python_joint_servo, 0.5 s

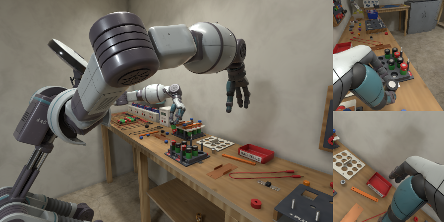R joints 59 119 -21 103 115 -55 2, 583 -637 312, 0 0 -100, 100 0 0, 119, tips 21 -14 152, 30 130 154, 6 130 155. L joints 121 12 -82 75 129 -79 -28, 654 -196 152, -47 5 -88, 16 99 -3, 12, tips 21 -35 152, 23 -80 154, 9 -56 79. Torso joints 342. Base. Camera -193 -966 464, 70 69 -20, 70 -72 -3
right.servo_j([1.022, 2.069, -0.359, 1.792, 2.012, -0.952, 0.036])
right.gripper.move(0.119)
right.move_thumb(0.021, -0.014, 0.152)
right.move_index(0.030, 0.130, 0.154)
right.move_middle(0.006, 0.130, 0.155)
left.servo_j([2.111, 0.212, -1.426, 1.317, 2.253, -1.377, -0.497])
left.gripper.move(0.012)
left.move_thumb(0.021, -0.035, 0.152)
left.move_index(0.023, -0.080, 0.154)
left.move_middle(0.009, -0.056, 0.079)
torso.move(0.342)
base.move(0.000, 0.000, 0.000)

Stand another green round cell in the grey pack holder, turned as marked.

right.servo_j([1.025, 2.069, -0.361, 1.793, 2.013, -0.950, 0.036])
left.servo_j([2.092, -0.117, -1.433, 0.937, 2.356, -1.490, -0.443])
left.gripper.move(0.000)
left.move_thumb(0.023, -0.057, 0.145)
left.move_index(0.026, -0.059, 0.147)
